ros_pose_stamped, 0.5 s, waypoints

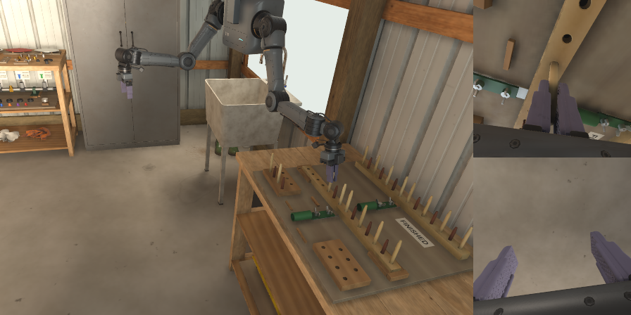R 595 -264 170, 0 0 -100, 0 100 0, 94. L 78 810 108, 2 27 -96, -100 6 0, 11. Base. Camera 1108 1557 870, -50 -70 -50, -84 54 9
right_pose: {position: {x: 0.5954, y: -0.2642, z: 0.1701}, orientation: {x: 0.000, y: 1.000, z: 0.001, w: 0.000}}
right_gripper: {position: 0.0940}
left_pose: {position: {x: 0.0782, y: 0.8104, z: 0.1083}, orientation: {x: -0.680, y: 0.721, z: 0.091, w: 0.098}}
left_gripper: {position: 0.0111}
base: {forward: 0.0000, left: 0.0000, turn_left: 0.000}

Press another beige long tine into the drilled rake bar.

right_pose: {position: {x: 0.5950, y: -0.2659, z: 0.1704}, orientation: {x: 0.000, y: 1.000, z: 0.000, w: 0.000}}
left_pose: {position: {x: 0.0782, y: 0.8089, z: 0.1119}, orientation: {x: -0.681, y: 0.721, z: 0.088, w: 0.095}}
left_gripper: {position: 0.0000}
base: {forward: 0.0000, left: 0.0002, turn_left: 0.000}
